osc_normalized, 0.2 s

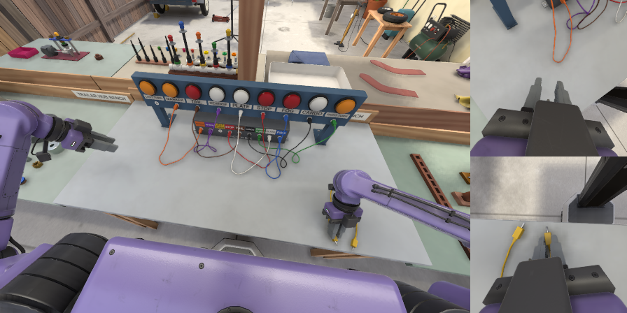R 245 -324 22, -50 -10 -86, -20 98 0, 12. L 410 489 183, 35 -35 -87, -71 -71 0, 29. Base. Head 7 56. Camera 121 9 622, 55 7 -83, 12 -99 0

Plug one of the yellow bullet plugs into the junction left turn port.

[0.006, 0.003, 0.086, 0.000, 0.001, -0.164, 1.00, 0.000, 0.000, 0.000, 0.000, 0.000, 0.000, 0.38, 0.000, 0.000, 0.000, 0.000, 0.000]
